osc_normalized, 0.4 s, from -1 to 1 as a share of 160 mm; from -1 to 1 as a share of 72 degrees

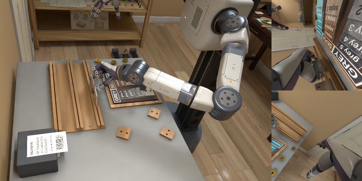R 520 -115 192, 0 0 -100, 100 0 0, 96, tips 15 -12 123, 21 106 124, 4 106 125, -13 107 122, -28 104 102. L 627 184 46, 77 -2 -64, 3 100 0, 33, tips 15 -13 124, 15 -79 126, 6 -44 73, -10 -40 65, -21 -39 59. Camera 799 936 731, -33 -67 -67, -94 29 17

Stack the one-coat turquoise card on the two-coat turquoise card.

[0.000, 0.000, 0.000, 0.000, 0.000, 0.000, -1.00, 0.000, 0.000, 0.000, 0.000, 0.000, 0.000, 0.000, 0.000, 0.000, 0.000, 0.000, 0.000, 0.000, 0.000, 0.000, 0.000, 0.001, 0.072, 0.000, 0.000, 0.000, 0.63, -0.001, -0.013, -0.001, -0.001, 0.010, -0.001, 0.000, -0.001, -0.015, 0.004, 0.000, -0.017, -0.001, -0.001, -0.016]
